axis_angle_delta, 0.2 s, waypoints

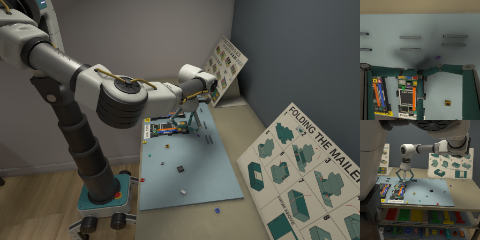R 523 -61 11, -4 10 -99, -47 -88 -7, 16, tips 0 -14 167, 12 7 167, -12 7 167. Base. Camera 432 -774 633, 6 79 -61, 99 -11 -4

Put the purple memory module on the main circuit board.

position: 2.5 -2.2 0.0; rotation: 0.14 -0.09 0.99 29.4; gripper: 1.6; thumb: 0.0 0.0 0.0; index: 0.0 0.0 0.0; middle: 0.0 -0.1 0.0
base: 0.0 0.0 0.0
